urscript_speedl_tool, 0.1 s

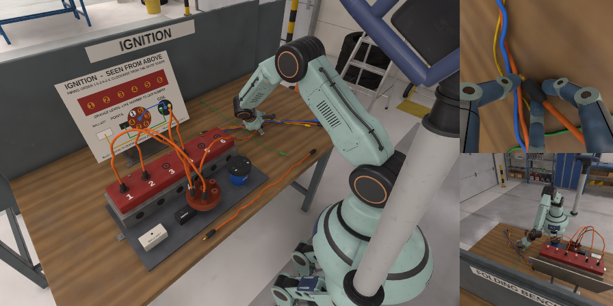R 146 760 963, 37 80 48, -48 61 -63, 25, tips 0 -30 147, 13 9 147, -13 9 147. Base. Camera 1621, 0 69 72, 100 -1 0

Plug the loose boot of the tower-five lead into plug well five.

speedl(in_tool([0.000, 0.002, -0.006, 0.66, 0.01, -0.01]), a=5)
rq_move(220)
set_thumb([0.000, 0.000, 0.000])
set_index([0.000, 0.000, 0.000])
set_middle([0.000, 0.000, 0.000])
set_base([0.000, 0.000, 0.00])
